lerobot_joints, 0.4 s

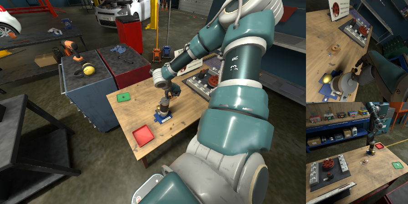R joints -39 132 2 117 77 -67 149, 407 -426 1059, 0 0 -100, -9 -100 0, 13, tips 15 27 124, 15 67 126, 6 44 74, -10 40 66, -21 39 59. Torso joints 835. Base. Head -38 50. Camera 114 -53 1552, 50 -39 -77, -62 -79 0
{"j1.pos": -38.8, "j2.pos": 132.3, "j3.pos": 1.6, "j4.pos": 117.0, "j5.pos": 77.4, "j6.pos": -67.4, "j7.pos": 148.8, "grip.pos": 14, "thumb_x.pos": 15.3, "thumb_y.pos": 26.9, "thumb_z.pos": 124.2, "index_x.pos": 15.3, "index_y.pos": 67.0, "index_z.pos": 125.8, "middle_x.pos": 6.2, "middle_y.pos": 43.6, "middle_z.pos": 74.2, "ring_x.pos": -9.9, "ring_y.pos": 40.1, "ring_z.pos": 66.0, "little_x.pos": -21.0, "little_y.pos": 39.0, "little_z.pos": 59.4, "t1.pos": 835.2, "forward.pos": 0.0, "left.pos": 0.0, "turn_left.pos": 0.0, "pan.pos": -38.0, "tilt.pos": 50.1}

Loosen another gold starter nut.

{"j1.pos": -38.8, "j2.pos": 132.3, "j3.pos": 1.5, "j4.pos": 117.2, "j5.pos": 77.2, "j6.pos": -67.4, "j7.pos": 149.0, "grip.pos": 3, "thumb_x.pos": 14.8, "thumb_y.pos": 32.7, "thumb_z.pos": 124.3, "index_x.pos": 15.4, "index_y.pos": 57.9, "index_z.pos": 125.3, "middle_x.pos": 6.1, "middle_y.pos": 43.7, "middle_z.pos": 74.4, "ring_x.pos": -9.9, "ring_y.pos": 40.3, "ring_z.pos": 65.7, "little_x.pos": -21.0, "little_y.pos": 39.0, "little_z.pos": 58.9, "t1.pos": 835.1, "forward.pos": 0.0, "left.pos": 0.0, "turn_left.pos": 0.0, "pan.pos": -37.9, "tilt.pos": 50.0}
